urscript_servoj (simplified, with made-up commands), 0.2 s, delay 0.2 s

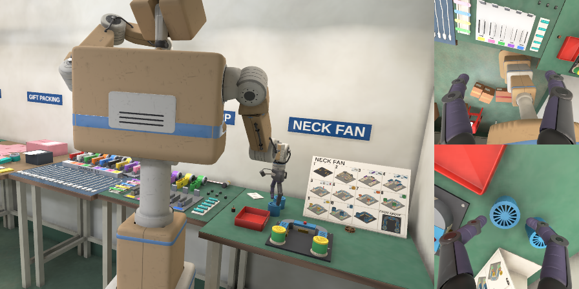R joints 34 10 14 51 2 -87 -34, 461 -418 74, -1 0 -100, 96 26 -1, 67, tips 0 -42 146, 0 42 147. L joints 132 6 -112 85 -77 42 -103, 392 116 459, 0 0 -100, 0 -100 0, 126, tips 0 75 146, 0 -74 147. Torso joints 661. Base. Camera -875 -324 558, 97 14 -18, 16 -99 7
right: servoj([0.6013, 0.1712, 0.2462, 0.8951, 0.0290, -1.5190, -0.5939])
right: rq_move(119)
right: set_thumb([0.000, -0.042, 0.146])
right: set_index([0.000, 0.042, 0.147])
left: servoj([2.2992, 0.0979, -1.9519, 1.4918, -1.3452, 0.7396, -1.8046])
left: rq_move(0)
left: set_thumb([0.000, 0.075, 0.146])
left: set_index([0.000, -0.074, 0.147])
set_torso([0.661])
set_base([0.000, 0.000, 0.0000])

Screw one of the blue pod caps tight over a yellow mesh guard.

right: servoj([0.6036, 0.1711, 0.2510, 0.8338, 0.0253, -1.4586, -0.5942])
right: rq_move(118)
left: servoj([2.2985, 0.0967, -1.9533, 1.4896, -1.3450, 0.7404, -1.8060])
